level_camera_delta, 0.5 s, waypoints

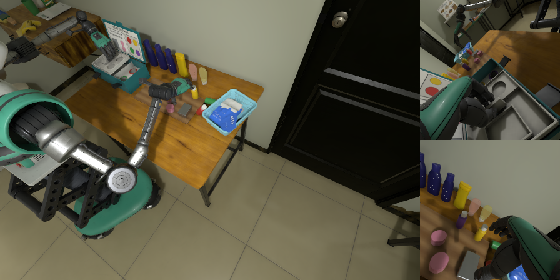R -189 665 662, -4 96 28, 50 -22 84, 85, tips 15 -4 124, 21 97 125, 4 97 125, -12 97 122, -27 94 107. L -655 695 1015, 8 99 -7, -72 10 68, 2, tips 15 -37 124, 22 -55 126, 4 -54 125, -13 -51 121, -28 -52 109. Base. Camera 1528, -6 86 51, 100 7 0

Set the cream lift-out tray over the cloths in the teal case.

R500500500500500500499t500500500i500500500m500500500r500500500l499503498 L500508501500499499498t501475489i497517493m500505498r501505498l500500500 B500500500
